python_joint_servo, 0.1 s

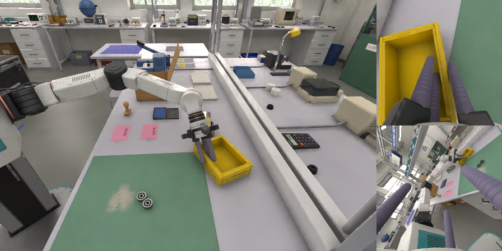R joints 112 81 99 142 140 26 -28, 400 -43 330, 25 97 -7, 96 -26 -12, 116. L joints 116 68 56 64 112 60 -56, 758 594 41, 60 -26 -76, -39 -92 1, 34. Torso joints 585. Camera 1031 142 576, -52 62 -58, 76 65 2
right.servo_j([1.950, 1.418, 1.727, 2.476, 2.443, 0.452, -0.495])
right.gripper.move(0.116)
left.servo_j([2.030, 1.181, 0.969, 1.110, 1.957, 1.050, -0.979])
left.gripper.move(0.034)
torso.move(0.585)

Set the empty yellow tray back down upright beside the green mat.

left.servo_j([2.031, 1.183, 0.969, 1.113, 1.955, 1.047, -0.976])
left.gripper.move(0.040)
